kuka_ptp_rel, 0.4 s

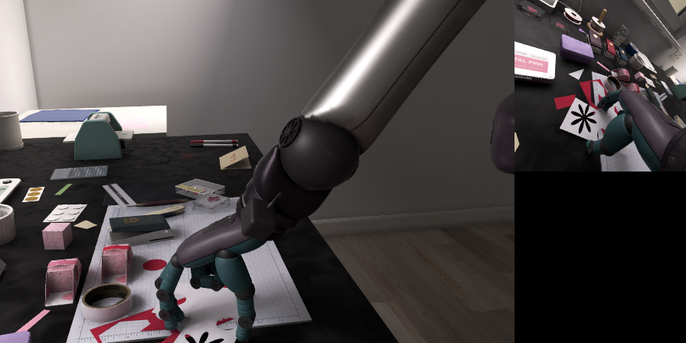R joints -86 61 -28 96 -60 8 119, 362 463 19, 1 3 -100, 96 28 1, 68, tips 15 5 124, 23 88 125, 6 89 125, -10 40 66, -21 39 60. Torso joints 679. Camera 45 820 344, 55 -78 -30, -82 -57 0

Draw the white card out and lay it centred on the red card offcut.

PTP_REL {A1 9.27, A2 -4.12, A3 12.56, A4 0.36, A5 -18.56, A6 8.44, A7 10.70}
